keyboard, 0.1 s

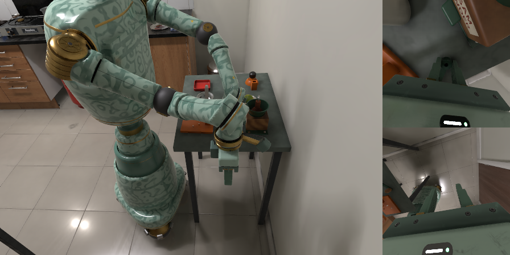R 60 554 415, 1 100 -2, -10 -2 -99, 46. L 127 771 803, 0 100 1, 61 1 -80, 25. Base. Camera 1546, -5 67 74, 100 8 0

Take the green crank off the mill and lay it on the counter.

L> r1 z21
